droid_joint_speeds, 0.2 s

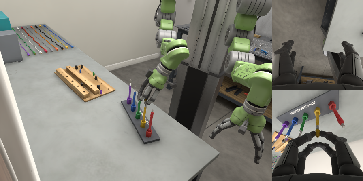R joints -40 -15 67 55 106 132 121, 474 -12 176, 29 -31 -90, 73 68 0, 8, tips 18 -12 146, 18 12 146, -18 6 146, -18 -4 146. L joints 26 -15 70 57 122 145 -173, 452 377 178, 0 0 -100, 0 -100 0, 126, tips 18 74 147, 18 -74 147, -18 -74 147, -18 74 147. Torso joints 847. Base. Camera 1054 394 670, -67 -51 -54, -65 76 8

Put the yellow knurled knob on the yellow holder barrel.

[0.00, 0.02, -0.08, 0.02, 0.05, -0.07, 0.07, 1.00, 0.000, 0.000, 0.000, 0.000, 0.000, 0.000, 0.000, 0.000, 0.000, 0.000, 0.000, 0.000, 0.00, 0.00, 0.00, 0.00, 0.00, 0.00, 0.00, 0.00, 0.000, 0.000, 0.000, 0.000, 0.000, 0.000, 0.000, 0.000, 0.000, 0.000, 0.000, 0.000, 0.000, 0.000, 0.000, 0.00]
